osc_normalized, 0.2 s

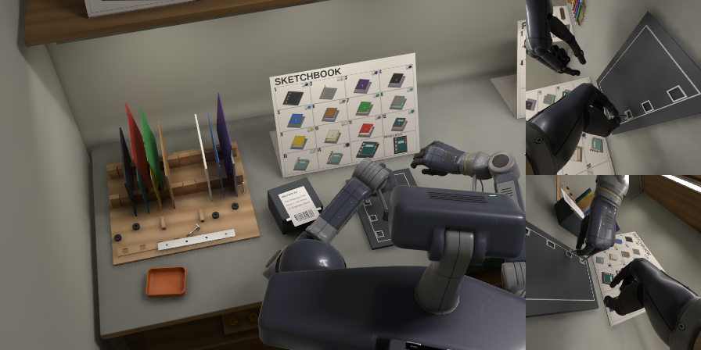R 668 8 97, 38 41 -83, 3 89 46, 9, tips 15 30 124, 15 64 126, 6 44 74, -10 40 66, -21 39 60. L 590 130 51, 24 42 -88, -63 75 19, 0, tips 15 -39 123, 16 -55 125, 7 -45 63, -10 -43 56, -22 -41 51. Base. Camera -486 124 1422, 61 18 -77, 23 -97 -4

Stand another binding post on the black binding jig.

[0.000, 0.000, 0.000, 0.000, 0.000, 0.000, 0.81, 0.000, 0.000, 0.000, 0.000, 0.000, 0.000, 0.000, 0.000, 0.000, 0.000, 0.000, 0.000, 0.000, 0.000, 0.000, -0.003, 0.009, -0.008, -0.046, -0.033, -0.014, 1.00, 0.000, 0.000, 0.000, 0.000, 0.000, 0.000, 0.000, 0.000, 0.000, 0.000, 0.000, 0.000, 0.000, 0.000, 0.000, 0.000, 0.000, 0.000]
